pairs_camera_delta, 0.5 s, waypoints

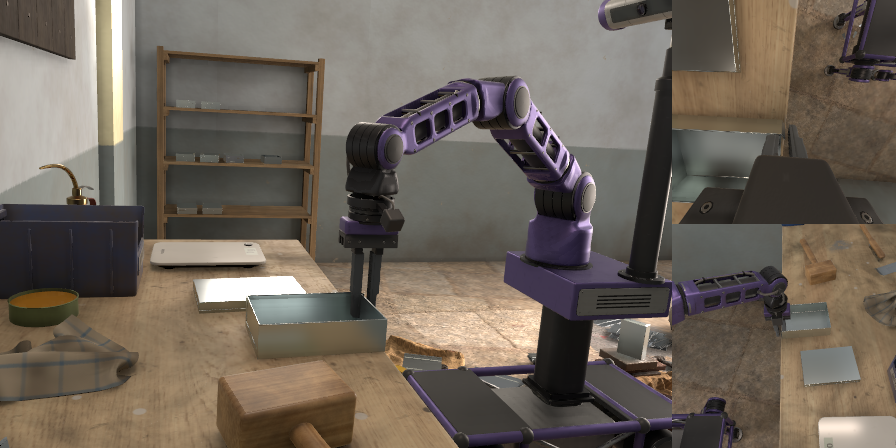R 41 128 895, -6 98 19, 97 1 24, 12. Camera 317, 6 -98 -19

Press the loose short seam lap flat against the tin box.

position x=+36 y=-4 z=+45 rotation rx=+0.3 ry=+0.2 rz=-0.7 grip=-12
